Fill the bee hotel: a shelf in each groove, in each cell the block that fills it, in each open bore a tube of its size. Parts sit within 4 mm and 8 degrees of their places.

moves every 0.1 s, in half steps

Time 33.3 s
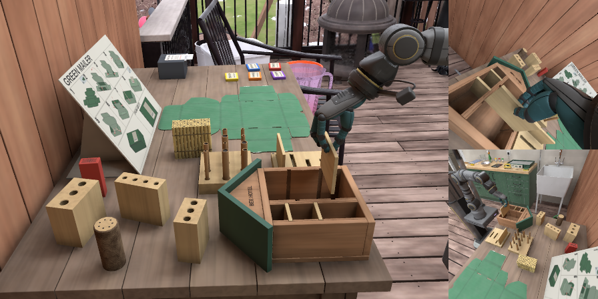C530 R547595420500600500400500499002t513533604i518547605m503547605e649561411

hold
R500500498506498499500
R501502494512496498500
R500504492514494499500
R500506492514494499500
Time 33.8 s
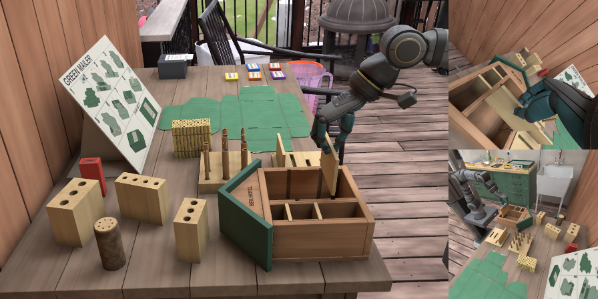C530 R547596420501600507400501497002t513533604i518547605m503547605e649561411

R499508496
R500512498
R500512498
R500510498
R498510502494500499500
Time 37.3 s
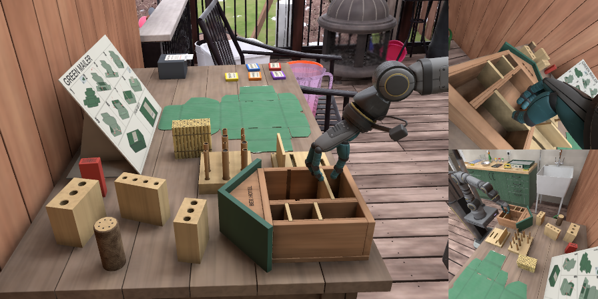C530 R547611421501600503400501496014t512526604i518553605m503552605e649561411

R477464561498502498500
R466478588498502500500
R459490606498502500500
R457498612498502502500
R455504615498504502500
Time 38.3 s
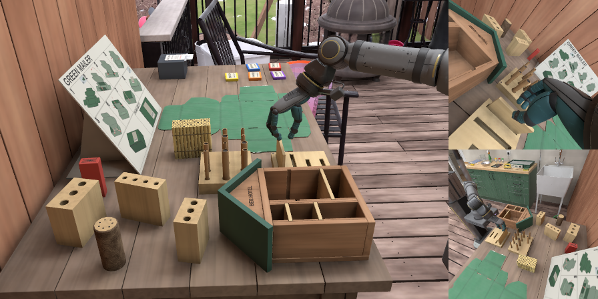C530 R531611462501600500400501499014t512526604i518553605m503552605e619571419

R488520531
R494510513
hold
hold
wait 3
R500498498
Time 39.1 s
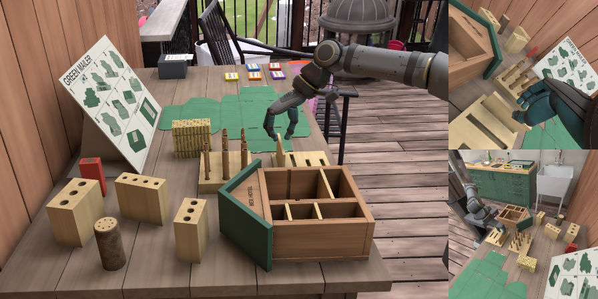C530 R529613467500600500400500499014t512526604i518553605m503552605e617573422

hold
hold
hold
R502512500
R502526502
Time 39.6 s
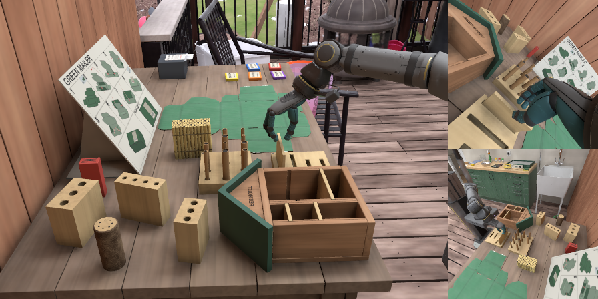C530 R530614466500600500400500499014t512526604i518553605m503552605e617573422

R502534502
R502532502
R500522500
hold
hold
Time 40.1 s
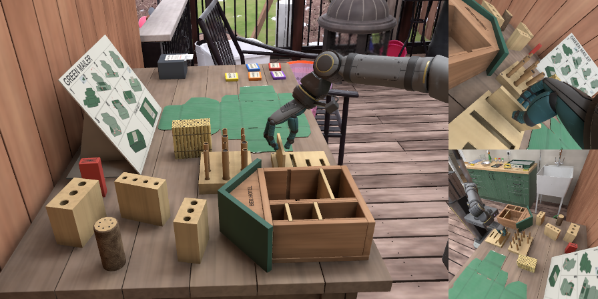C530 R530619466500600500400500499014t512526604i518553605m503552605e617573421

R500500500t501503500i500498500m500498500
Rt501505500i500496500m500496500
Rm500496500
Rt500504500i500496500m500495500
Rt500504500i500496500m500495500
Rt500499500i500496500m500501500
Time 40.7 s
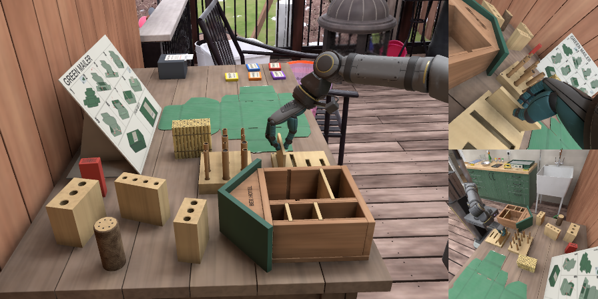C530 R530619466500600500400500499005t513530605i518548605m503548605e617573421

Rt500501500i500498500m500499500
Rt500507498i500498499m500498499
Rt501513496i499495498m500495499
Rt501516495i499493497m500495498
Rt501514495i499492497
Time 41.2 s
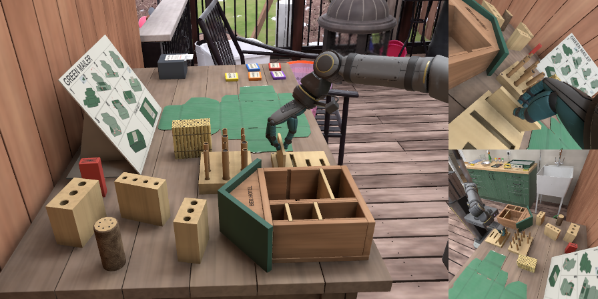C530 R530619466500600500400500499003t513532605i517547605m503547606e617573421

Ri500491497m501494497
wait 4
R500474500
R500444498
R499414486
R500400467
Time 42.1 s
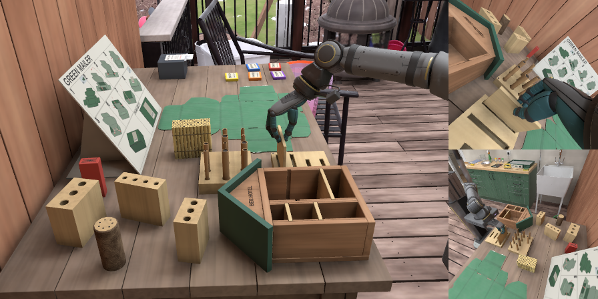C530 R530612466500600500400500499002t513532605i518546605m504547606e617573421

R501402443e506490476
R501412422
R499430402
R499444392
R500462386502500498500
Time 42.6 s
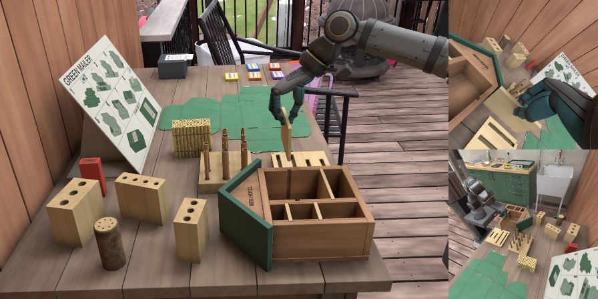C530 R530594448500600500400500499002t513532605i518546605m504547606e621569414

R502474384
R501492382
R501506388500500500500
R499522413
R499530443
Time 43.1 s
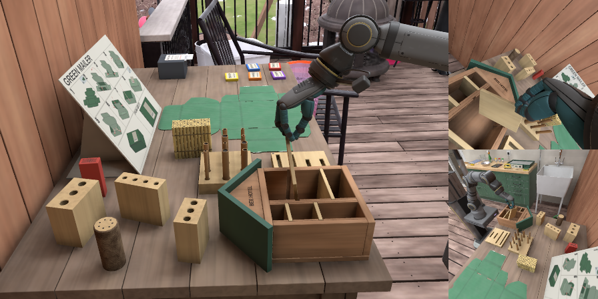C530 R530592424500600501400500500000t512537603i518544605m504543604e629565407

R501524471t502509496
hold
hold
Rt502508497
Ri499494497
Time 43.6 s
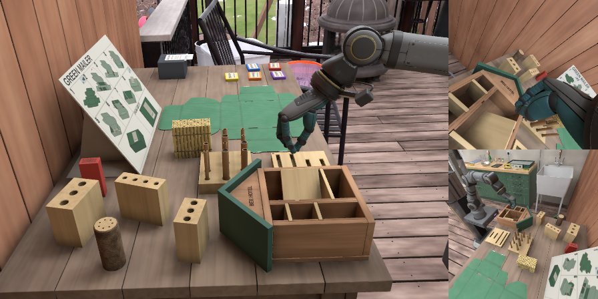C530 R530595420500600501400500499000t513538603i518544605m504543604e631565406

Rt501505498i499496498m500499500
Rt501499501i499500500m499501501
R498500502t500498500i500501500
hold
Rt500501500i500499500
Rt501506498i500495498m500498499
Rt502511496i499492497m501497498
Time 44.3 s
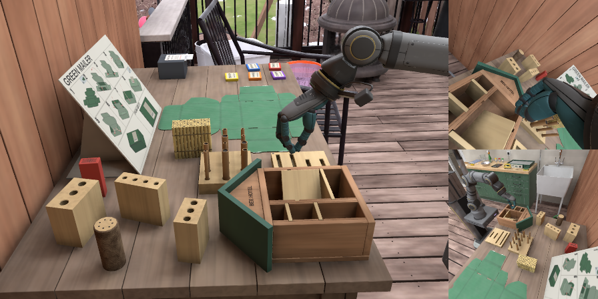C530 R530595420500600501400500499000t512536603i518545605m503544605e630565406

Rt501507498i500495498m501498499
Rt501500500i500499500m500501500
R500502500501500496500m500501501
R500504498502498487500t501500500
R497506496502496481500
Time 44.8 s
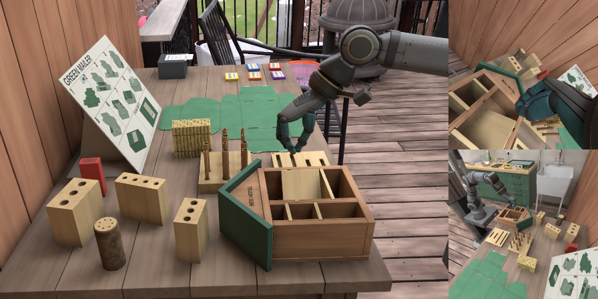C530 R530596420505600501400505499000t512536603i518545605m504544605e629565406

R497506496504494479500
R497508496503496483500
R500512498502498489500
R500514500
R500510498
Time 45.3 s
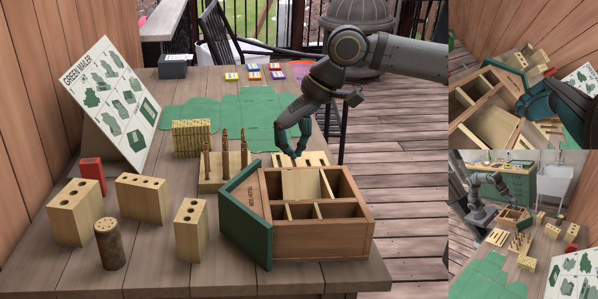C530 R530598419514599503401514497000t512536603i518545605m504544605e623568405

R500508500496498501500
R499512506490500500500
R500512510488500500500
R500508508
hold
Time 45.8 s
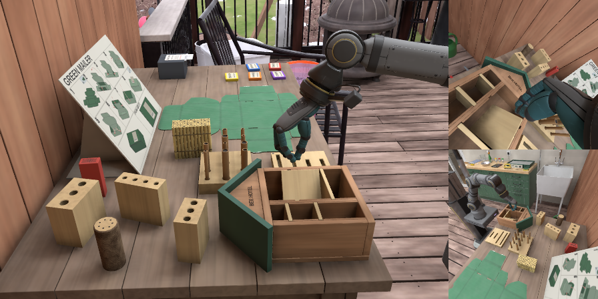C530 R530600420514599498401514496000t512536603i518545605m504544605e623568406

hold
R500528502
R500556502
R500578502
R500582500
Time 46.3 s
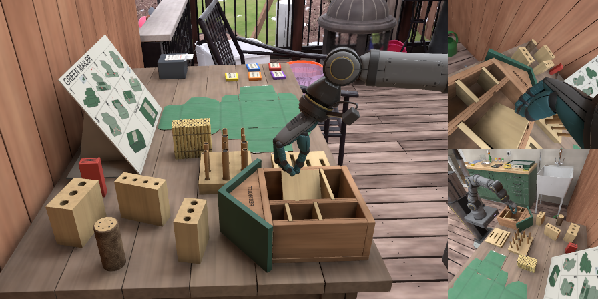C530 R530610420514599498401514496000t512536603i518545605m504544605e625567406

R500568502500500498500
R500550502i500499500
R500528502t500498500i500501500m500502500
Rt500494501i500505500m500506500
Rt500491501i500507500m500508500
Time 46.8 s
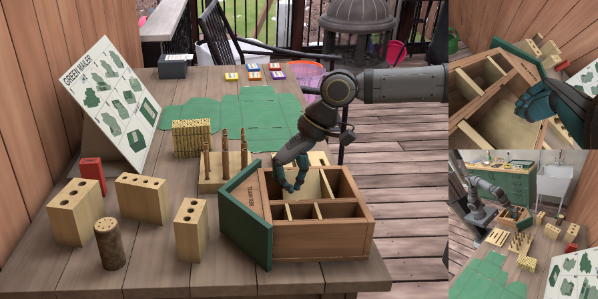C530 R530618420515599497401515496003t512533604i518547605m504548605e625567406

Rt500492501
Ri500504500
hold
hold
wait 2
R498472500
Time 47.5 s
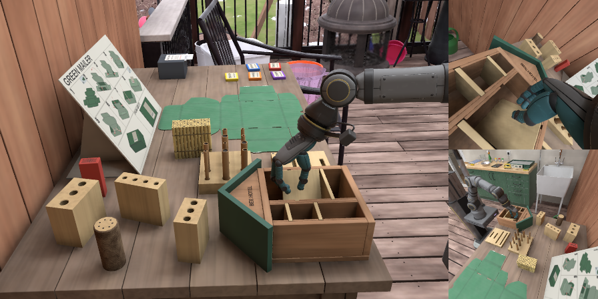C530 R530618420515599498401515496014t512526605i518553605m504552605e625567406

R496448501t500497500i500503500m500503500
R487436496499500504500t500491500i500508500m500509500
R473440489500498510500t500486500i500513500m500514500
R444452472500498520500t500483500i500516500m500516500
R417464459499498529500t500483500i500517500m500516500
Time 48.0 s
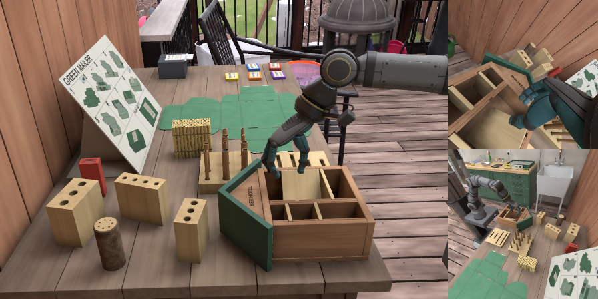C530 R526607418509600498401509495040t512513605i518565605m504566605e622568406

R397476451499498535500
R390482448499498537500
R386488449499498539500
R386494449499498539500
R386502449499498539500
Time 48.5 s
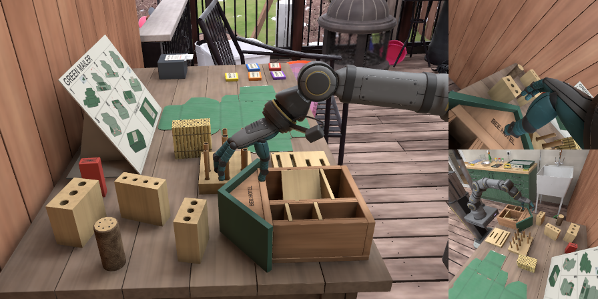C530 R501603407483599497402483493063t512502605i518577605m504576605e611576403

R390508450499498537500
R411516460500498531500
R435520472499500525500
R464516484499500515500
hold
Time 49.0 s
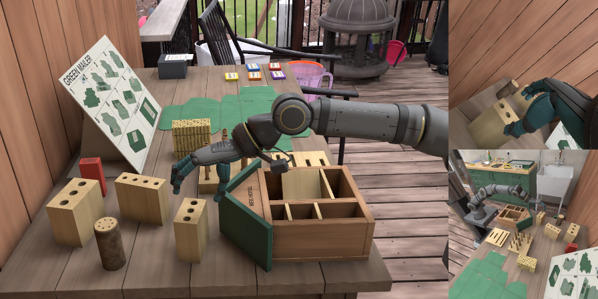C530 R483605399464593497407464493063t512501605i518577605m504576605e601587402

hold
hold
hold
B502498500
B508492501
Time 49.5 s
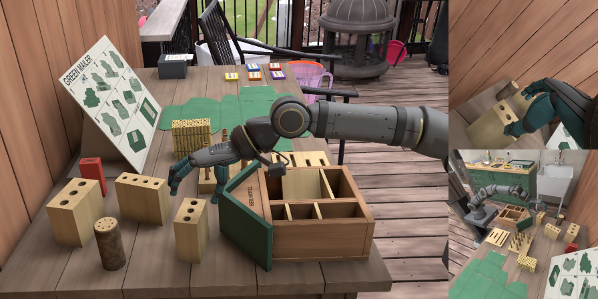C530 R482606399463593497408462493063t512501605i518577605m504576605e600588402

B517484502
B526476502
B534469503
B540464504
B545460504
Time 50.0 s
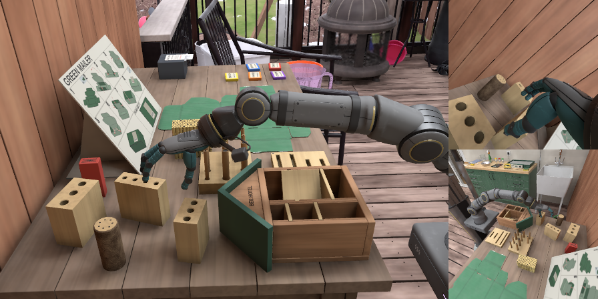C530 R465606413463593496408462492063t512501605i518577605m504576605e586588416

B547457504
B548456504
B546458504
B543461504
B538465504
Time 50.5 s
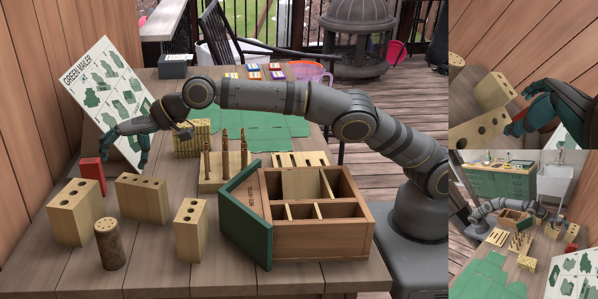C530 R441606433463593496408463490063t512501605i518577605m504576605e561588437

B532470503
B524478502
B516486501
B508494501
B511497500
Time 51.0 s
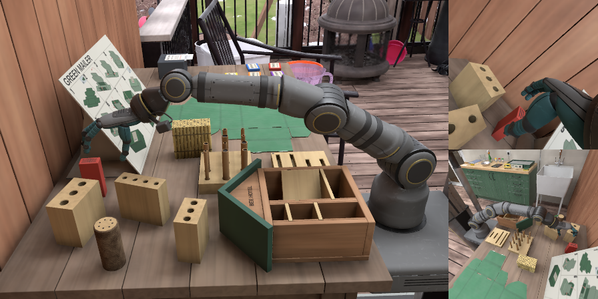C530 R431606440463593495408463490063t512501605i518577605m504576605e549588447

B522497500
B533496500
B533496500
B521497500
hold
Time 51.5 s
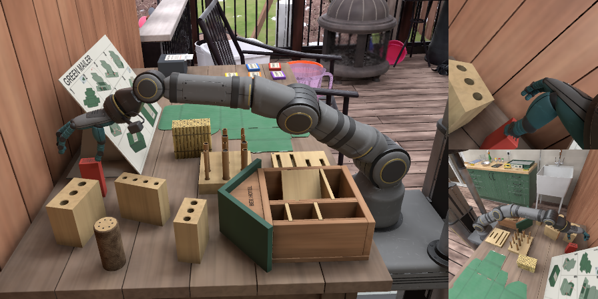C530 R417607442463593496408463490063t512501605i518577605m504576605e536588449

hold
hold
hold
R498500502
hold
hold
